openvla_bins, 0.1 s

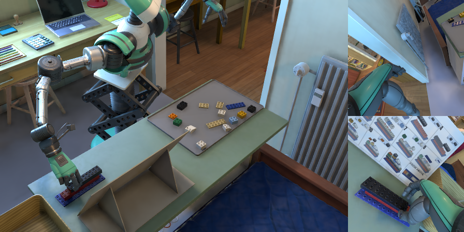R -383 250 1344, -1 77 64, 72 45 -52, 36, tips 15 21 124, 25 72 125, 5 72 126, -10 43 57, -22 41 51. L 234 -539 2065, -1 77 64, -92 -25 29, 96, tips 15 12 123, 21 -106 124, 4 -106 125, -13 -107 122, -28 -104 102. Base. Camera 1115, 1 -77 -64

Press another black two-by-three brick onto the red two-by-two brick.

138 119 134 128 125 126 112 128 128 128 128 126 128 128 128 128 128 127 131 128 128 128 128 128 128 128 128 128 255 128 128 128 128 128 128 128 128 128 128 128 128 128 128 128 128 128 128
